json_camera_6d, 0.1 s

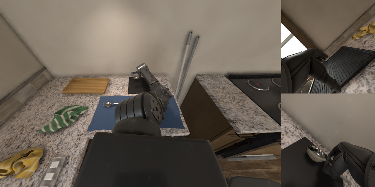R -4 -159 912, 0 60 80, -3 -80 60, 0, tips 15 30 90, 16 44 92, 6 37 54, -9 35 48, -18 34 44. L -384 544 154, -52 56 64, 85 41 34, 81, tips 13 10 103, 18 -89 104, 3 -90 105, -11 -90 102, -24 -88 86. Base. Head -86 46. Camera 1512, 0 -70 -72
{"right": {"position": [-0.004, -0.159, 0.912], "rotation": [-1.000, 0.025, -0.018, -0.031, -0.798, 0.601], "gripper": 0.000, "thumb": [0.015, 0.030, 0.090], "index": [0.016, 0.044, 0.092], "middle": [0.006, 0.037, 0.054], "ring": [-0.009, 0.035, 0.048], "little": [-0.018, 0.034, 0.044]}, "left": {"position": [-0.384, 0.544, 0.154], "rotation": [0.074, -0.720, 0.690, 0.849, 0.408, 0.336], "gripper": 0.081, "thumb": [0.013, 0.010, 0.103], "index": [0.018, -0.089, 0.104], "middle": [0.003, -0.090, 0.105], "ring": [-0.011, -0.090, 0.102], "little": [-0.024, -0.088, 0.086]}, "base": [0.000, 0.000, 0.000], "head": [-1.498, 0.801]}

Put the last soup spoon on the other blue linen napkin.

{"right": {"position": [0.013, -0.134, 0.886], "rotation": [-1.000, 0.025, -0.019, -0.032, -0.796, 0.605], "gripper": 0.000, "thumb": [0.015, 0.034, 0.089], "index": [0.016, 0.040, 0.090], "middle": [0.006, 0.037, 0.054], "ring": [-0.009, 0.036, 0.048], "little": [-0.018, 0.034, 0.043]}, "left": {"position": [-0.384, 0.544, 0.154], "rotation": [0.074, -0.721, 0.689, 0.849, 0.408, 0.336], "gripper": 0.081, "thumb": [0.013, 0.010, 0.103], "index": [0.018, -0.089, 0.104], "middle": [0.003, -0.090, 0.105], "ring": [-0.011, -0.090, 0.102], "little": [-0.024, -0.088, 0.086]}, "base": [0.000, 0.000, 0.000], "head": [-1.497, 0.801]}
